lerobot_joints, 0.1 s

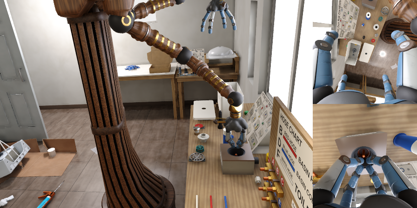R joints -32 58 113 76 121 62 95, 652 -369 148, 3 -1 -100, 90 43 2, 17, tips 0 -18 178, 19 0 179, 0 19 178, -19 0 179. L joints 31 100 -80 98 -79 97 -61, 675 56 755, 2 -2 -100, -65 -76 0, 195, tips 0 110 179, 110 0 179, 0 -110 179, -110 0 179. Torso joints 657. Base. Camera 200 -1575 952, 2 92 -38, 99 -6 -10
{"right_j1.pos": -31.5, "right_j2.pos": 58.2, "right_j3.pos": 112.7, "right_j4.pos": 76.3, "right_j5.pos": 120.6, "right_j6.pos": 62.4, "right_j7.pos": 95.3, "right_grip.pos": 9, "right_thumb_x.pos": 0.0, "right_thumb_y.pos": -17.8, "right_thumb_z.pos": 178.3, "right_index_x.pos": 18.9, "right_index_y.pos": -0.3, "right_index_z.pos": 178.7, "right_middle_x.pos": 0.1, "right_middle_y.pos": 18.7, "right_middle_z.pos": 178.5, "right_ring_x.pos": -19.2, "right_ring_y.pos": -0.3, "right_ring_z.pos": 179.3, "left_j1.pos": 30.7, "left_j2.pos": 100.5, "left_j3.pos": -79.9, "left_j4.pos": 98.4, "left_j5.pos": -79.1, "left_j6.pos": 96.6, "left_j7.pos": -61.2, "left_grip.pos": 100, "left_thumb_x.pos": 0.0, "left_thumb_y.pos": 109.8, "left_thumb_z.pos": 178.8, "left_index_x.pos": 109.9, "left_index_y.pos": 0.0, "left_index_z.pos": 178.8, "left_middle_x.pos": 0.0, "left_middle_y.pos": -109.9, "left_middle_z.pos": 178.8, "left_ring_x.pos": -109.9, "left_ring_y.pos": -0.1, "left_ring_z.pos": 178.8, "t1.pos": 656.7, "forward.pos": 0.0, "left.pos": 0.0, "turn_left.pos": 0.0}

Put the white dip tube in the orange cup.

{"right_j1.pos": -40.8, "right_j2.pos": 59.7, "right_j3.pos": 116.6, "right_j4.pos": 89.7, "right_j5.pos": 130.3, "right_j6.pos": 63.2, "right_j7.pos": 86.4, "right_grip.pos": 13, "right_thumb_x.pos": 0.0, "right_thumb_y.pos": -23.8, "right_thumb_z.pos": 178.8, "right_index_x.pos": 23.8, "right_index_y.pos": -0.3, "right_index_z.pos": 178.7, "right_middle_x.pos": 0.1, "right_middle_y.pos": 24.2, "right_middle_z.pos": 178.9, "right_ring_x.pos": -24.1, "right_ring_y.pos": -0.3, "right_ring_z.pos": 178.7, "left_j1.pos": 30.8, "left_j2.pos": 100.5, "left_j3.pos": -79.8, "left_j4.pos": 98.5, "left_j5.pos": -79.1, "left_j6.pos": 96.6, "left_j7.pos": -61.1, "left_grip.pos": 100, "left_thumb_x.pos": 0.0, "left_thumb_y.pos": 109.8, "left_thumb_z.pos": 178.8, "left_index_x.pos": 109.9, "left_index_y.pos": 0.0, "left_index_z.pos": 178.8, "left_middle_x.pos": 0.0, "left_middle_y.pos": -109.9, "left_middle_z.pos": 178.8, "left_ring_x.pos": -109.9, "left_ring_y.pos": -0.1, "left_ring_z.pos": 178.8, "t1.pos": 656.2, "forward.pos": 0.1, "left.pos": 0.0, "turn_left.pos": 0.0}
